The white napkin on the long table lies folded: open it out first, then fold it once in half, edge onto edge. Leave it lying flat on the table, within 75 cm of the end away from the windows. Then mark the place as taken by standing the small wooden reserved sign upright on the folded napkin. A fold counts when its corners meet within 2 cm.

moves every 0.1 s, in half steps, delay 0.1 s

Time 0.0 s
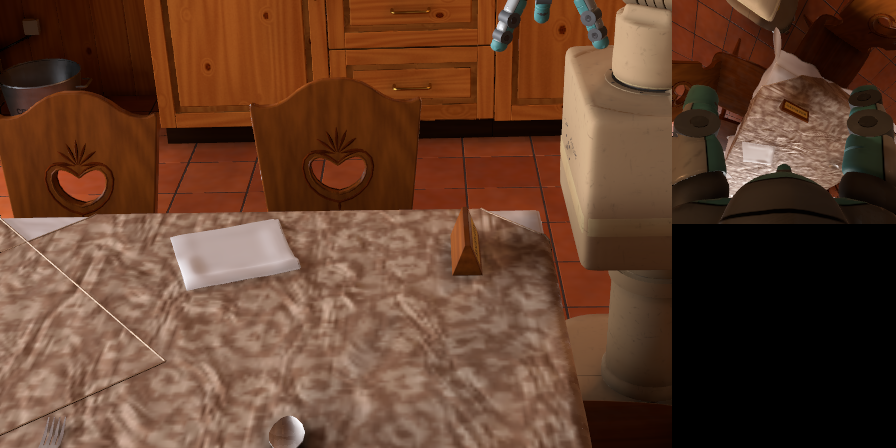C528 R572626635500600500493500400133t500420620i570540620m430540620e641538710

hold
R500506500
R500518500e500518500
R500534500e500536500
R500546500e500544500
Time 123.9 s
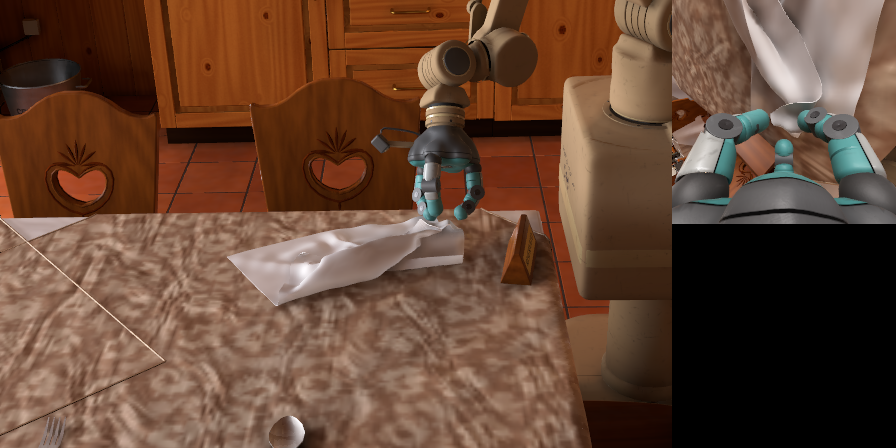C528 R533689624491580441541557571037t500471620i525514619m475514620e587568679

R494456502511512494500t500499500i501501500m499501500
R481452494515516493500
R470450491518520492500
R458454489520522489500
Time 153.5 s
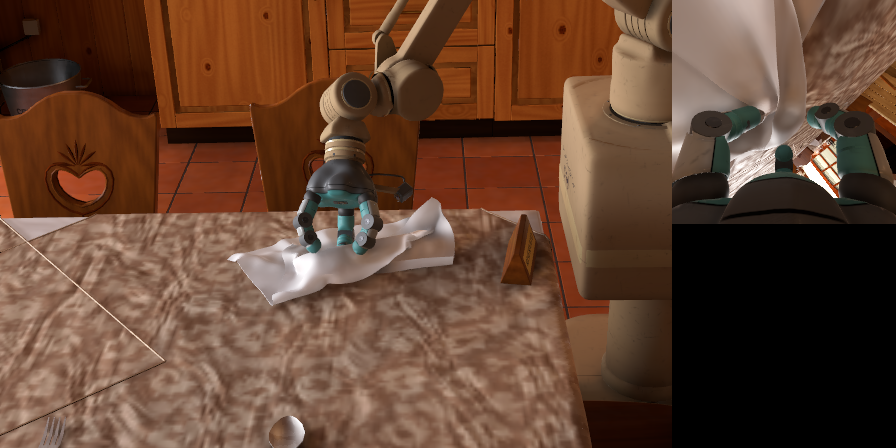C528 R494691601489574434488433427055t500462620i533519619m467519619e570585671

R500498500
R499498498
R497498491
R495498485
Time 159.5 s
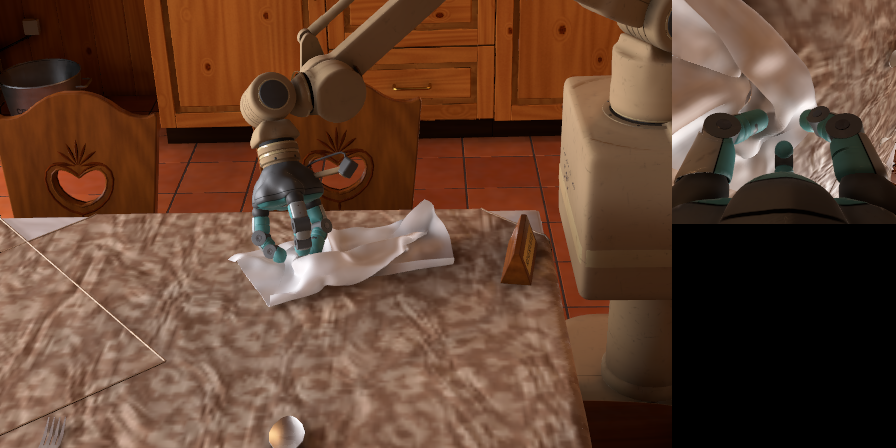C528 R479691600516581443428470438039t500470620i526515619m474515619e558602669

R500518500
R500516500
hold
R500502500
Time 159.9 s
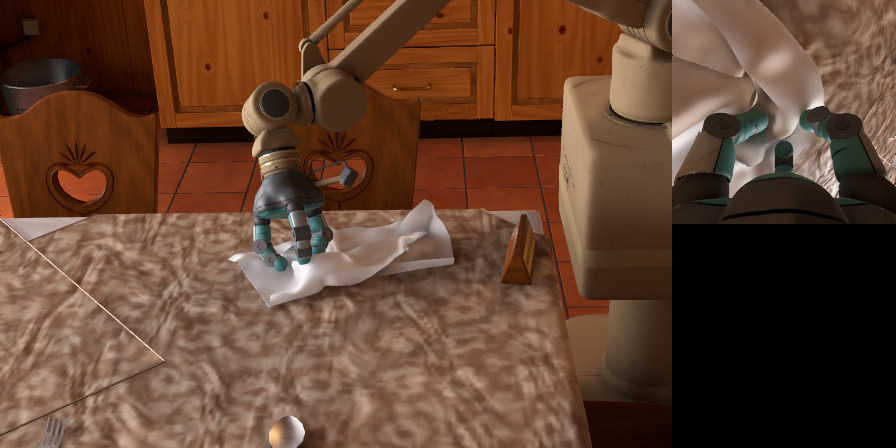C528 R479695600516581443428470437039t500470620i526515619m474515619e557603669

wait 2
R501500502t500504500i498499500m502499500
Rt500505500i496498500m503498500
R499500503t500505500
R499500503t500505500i496498500m505497500
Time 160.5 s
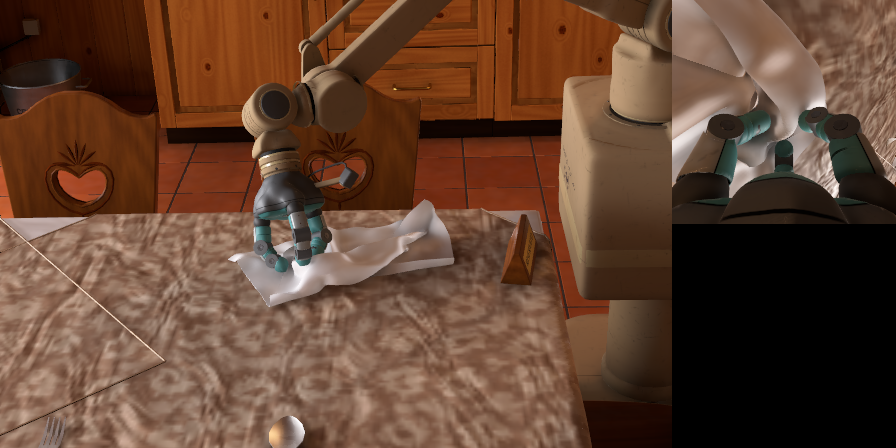C528 R479695601516581444428470437033t500474620i523513619m476514619e557604669

R501502504t500505500i496498500
R501502504t500505500i496498500m505497500
Rt500505500i495497501
R499500503t500506500i494497503m505497503
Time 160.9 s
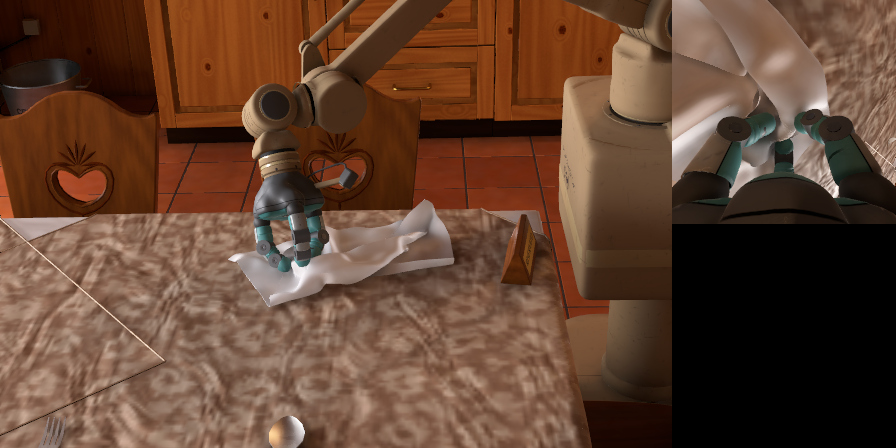C528 R479696601516581444428470437024t500479620i520512620m480512620e557604669

R499500503t500506500i494497502m505497503
R499502504t500506500i494496500m506496501
Rt500506500i494497498
R501502502t500506499m504497498
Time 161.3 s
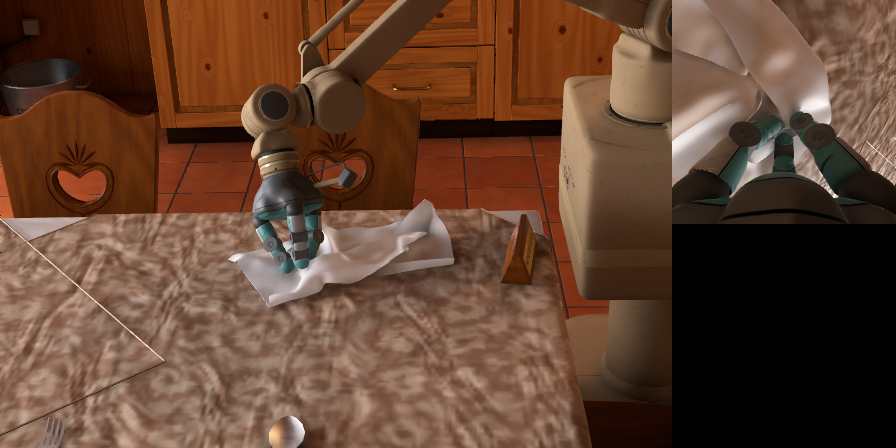C528 R479696602516581443428470437012t500486620i515509623m485509623e557604669

R501502502t500506497i497498498
hold
Rt500503498
hold
Ri503502502
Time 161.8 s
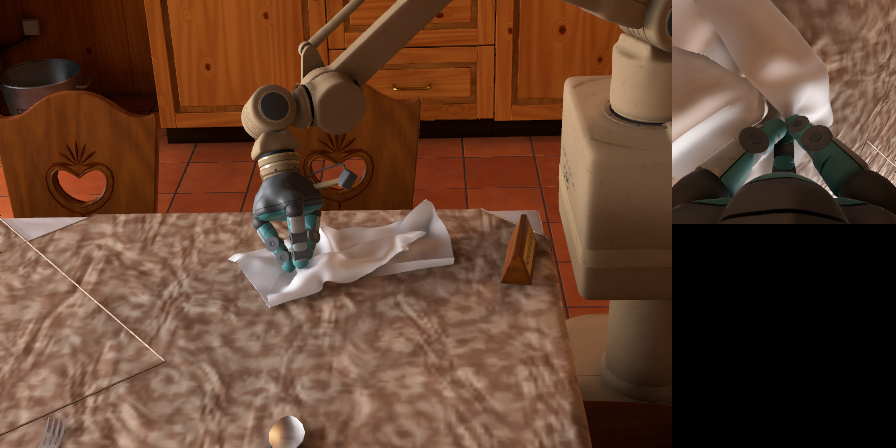C528 R479696602516581444428470437004t500491618i512507621m488507621e557604669

Rm497502502
Rt500501500
Rt500500501
Rt500505497i488493493m509495494
Rt500510492i480488485m517490487
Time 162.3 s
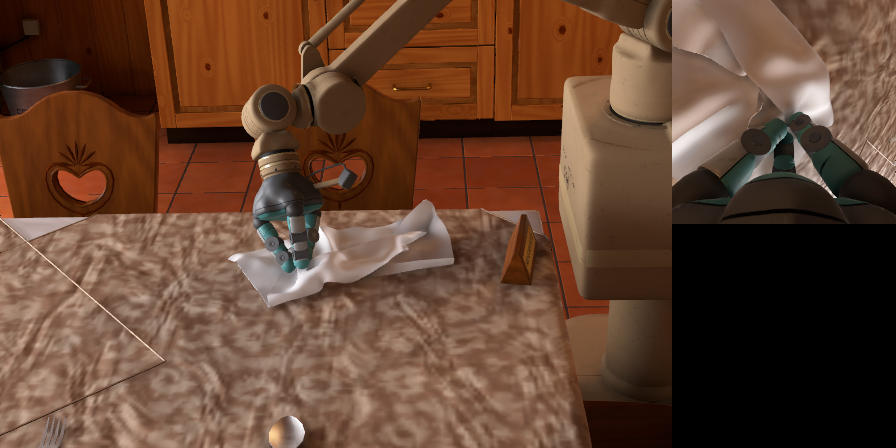C528 R479696602516581444428470437007t500492618i515509623m487508622e557604669

Rt500509494i484491489m515492490
Rt500509494i486492489m514492490
Rt500509493i486492489m514492489
Rt500513490i483490485m517490485
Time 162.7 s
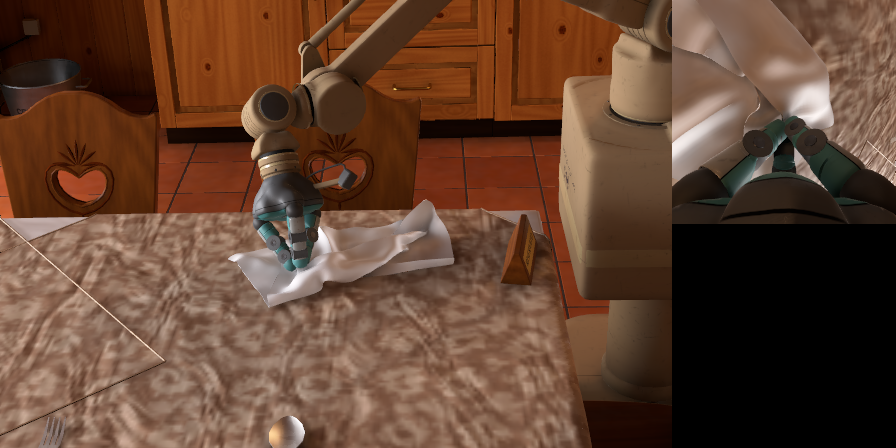C528 R479696602516581444428470437000t500494617i510506620m491505620e557604669

Rt500514489i482490484m517490485
Rm518490485
Ri481489483m518490484
R499490503t500515488i480489482m519489483
R497478505t500515487i480488481m520489481
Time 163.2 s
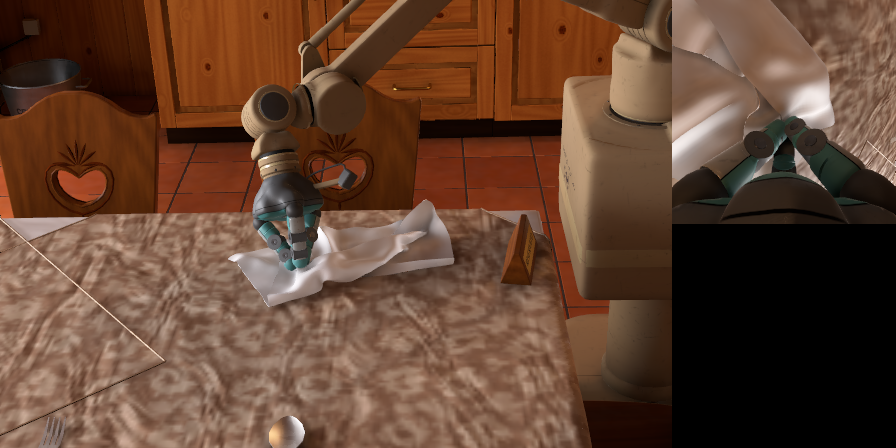C528 R478696602516581444428470437000t500494617i509505620m491505620e557604669

R496468508t500516487
R496464506t500518485i477487477m523487477
R496472506t500519483i475486473m525486473
R499486503t500521480i473484468m527484468
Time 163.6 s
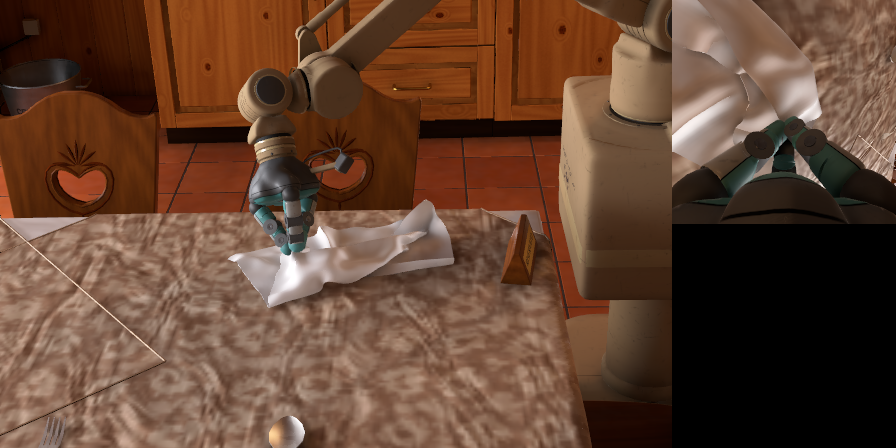C528 R477689603516581444428470437000t500495617i509505620m491505620e558601671

Rt500522478i472484465m528484465
hold
hold
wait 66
R492500503502492506500
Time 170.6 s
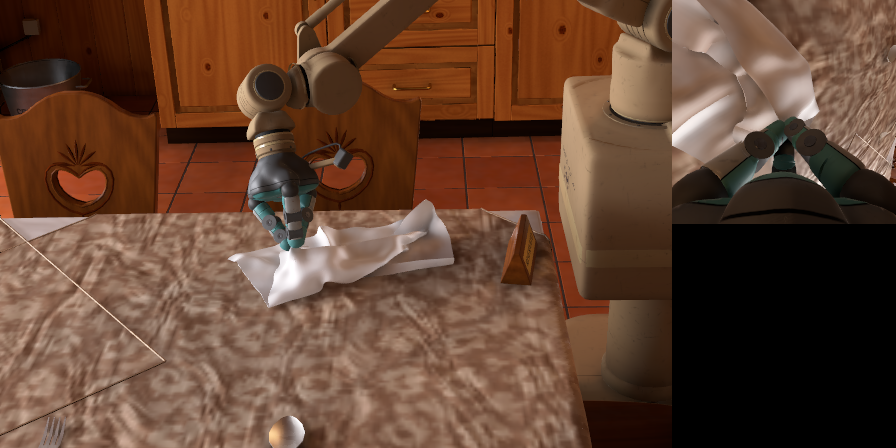C528 R477689603516581444428470437000t500495617i509505619m491505619e558601671

R485500505504484511500
R481500506507480515500
R481500506507480515500
R480500504505480515500
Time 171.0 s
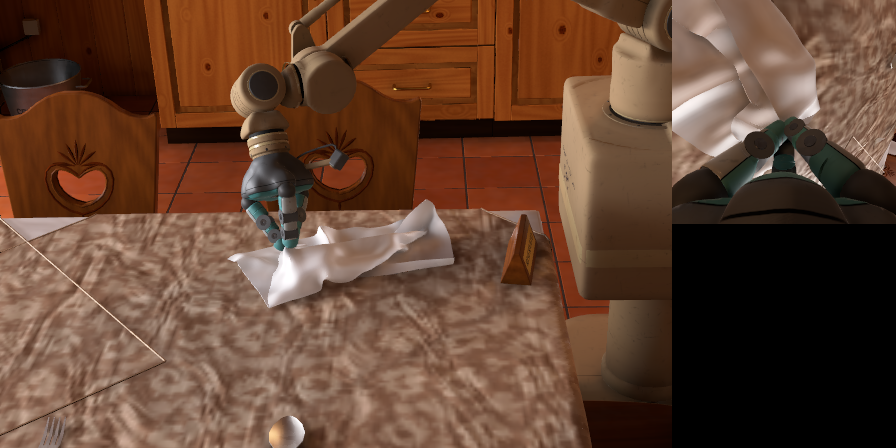C528 R474689604515584448438467429000t500495617i509505619m491505619e557603670

R480500504505480515500
R480500503507480515500
R482500502507480515500
R481500500505480515500
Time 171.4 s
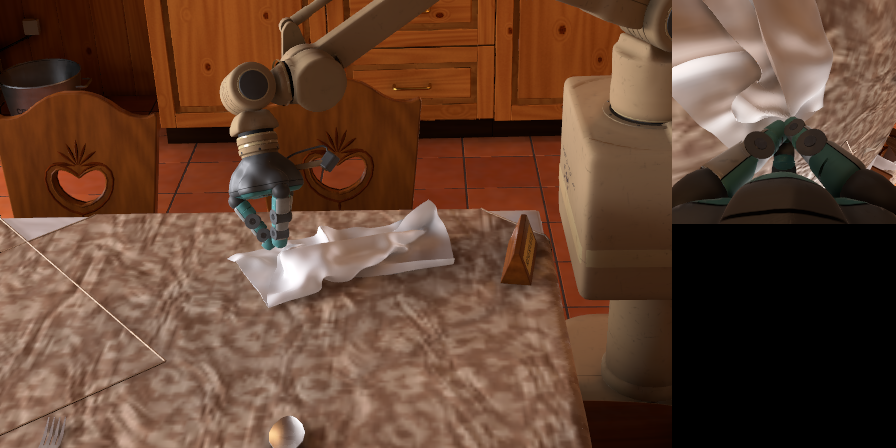C528 R470689605514587453452465420000t500495617i509505619m491505619e556606669

R479498501505480515500
R479500501505482515500t500506495i489494491m511494491
R481502500507482515500t500503497i492495494m508495494
R482500497507480515500t500508492i485491486m515491486
